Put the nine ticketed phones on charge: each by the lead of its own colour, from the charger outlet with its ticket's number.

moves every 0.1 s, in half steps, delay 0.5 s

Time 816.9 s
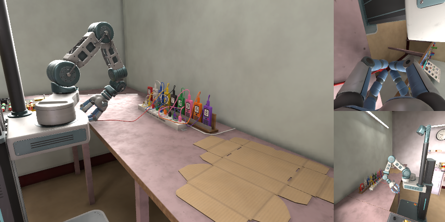C517 R384593530432564465427446542014t500483657i513500655m500516656r481500658e417485531

Rt500501500
Rt500501499r502500499
Rt500497500i503500500m500502500r498500500
Rt500492501i509500501m500507501r492500501
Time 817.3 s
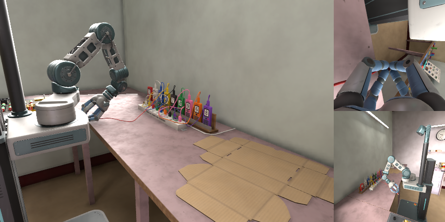C517 R386593531432564465427446542011t500485656i513500655m500516656r485500656e418485531

Rt500489502i513500502m500510502r488500502
Rm500509501r489500501
Ri507500501m500506501
Rr497500500
hold
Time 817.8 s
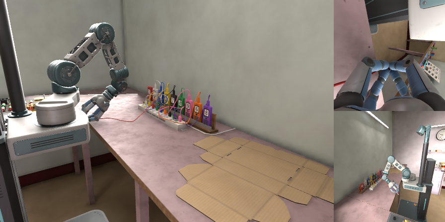C517 R386594531432564465427446542012t500484656i513500656m500516656r486500656e418485531

Rr498500501
hold
Rr497500501
hold
hold
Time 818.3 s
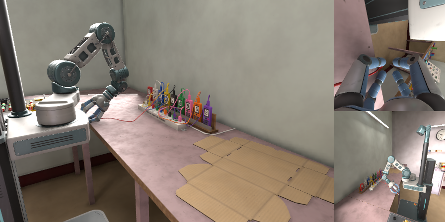C517 R386593531432564465427446542032t500474658i526500657m500526658r475500657e418485531

R499494502
R497486503501500498500
R490478505504500493500
R480472511506500487500r501500500
R472474517510500480500r501500500
R467480519514500475500
R471488514513500479500
R480492511508500486500
R492496506504500493500
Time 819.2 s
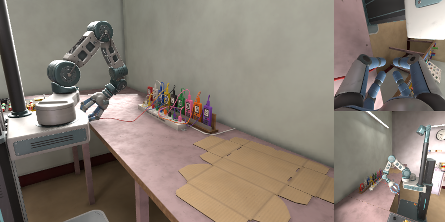C517 R385591532434566466426447541032t500474658i526500657m500526658r473500658e415482530

hold
R500500500
hold
hold
